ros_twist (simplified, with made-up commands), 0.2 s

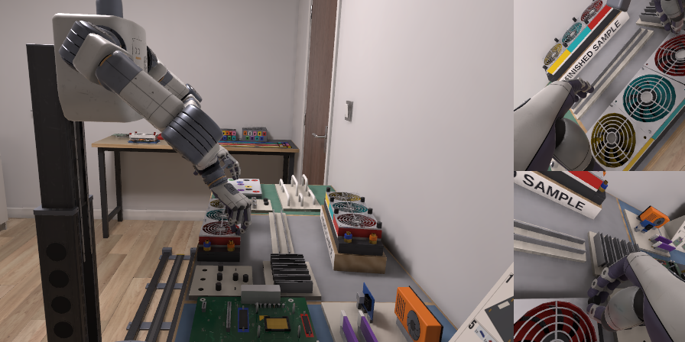R 421 -115 885, 2 0 -100, 86 -51 2, 6, tips 15 35 124, 24 56 126, 6 56 126, -10 42 56, -22 42 51. L 340 150 973, 0 0 -100, -94 34 0, 96, tips 15 28 114, 21 -121 115, 4 -122 116, -13 -122 112, -28 -117 92. Base. Camera 419 -1158 1299, 5 97 -22, 100 -4 3

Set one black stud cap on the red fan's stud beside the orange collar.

right_twist: {linear: {x: 0.000, y: 0.000, z: 0.006}, angular: {x: 0.00, y: 0.00, z: 0.00}}
right_gripper: {position: 0.011}
right_thumb: {thumb_x: -0.003, thumb_y: -0.031, thumb_z: 0.004}
right_index: {index_x: 0.002, index_y: 0.026, index_z: 0.003}
right_middle: {middle_x: 0.000, middle_y: 0.026, middle_z: 0.004}
right_ring: {ring_x: 0.000, ring_y: 0.000, ring_z: 0.000}
right_little: {little_x: 0.000, little_y: 0.000, little_z: 0.000}
left_twist: {linear: {x: 0.000, y: 0.000, z: 0.000}, angular: {x: 0.00, y: 0.00, z: 0.00}}
left_gripper: {position: 0.096}
left_thumb: {thumb_x: 0.000, thumb_y: 0.000, thumb_z: 0.000}
left_index: {index_x: 0.000, index_y: 0.000, index_z: 0.000}
left_middle: {middle_x: 0.000, middle_y: 0.000, middle_z: 0.000}
left_ring: {ring_x: 0.000, ring_y: 0.000, ring_z: 0.000}
left_little: {little_x: 0.000, little_y: 0.000, little_z: 0.000}
cmd_vel: {linear: {x: 0.000, y: 0.000}, angular: {z: 0.00}}
